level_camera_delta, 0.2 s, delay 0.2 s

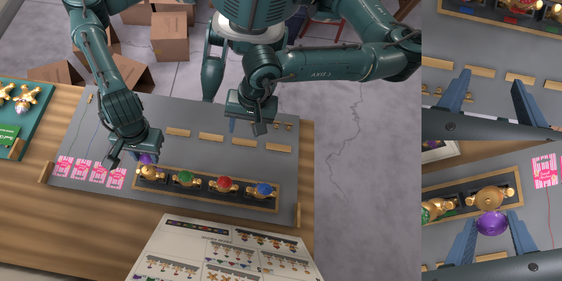R -169 584 171, -2 98 -18, -99 0 16, 40. L 91 546 236, -2 99 -17, -98 2 19, 54. Base. Camera 746, 0 94 35, 100 -1 0

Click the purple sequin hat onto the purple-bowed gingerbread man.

R497503480498497499490 L500500500500500500500
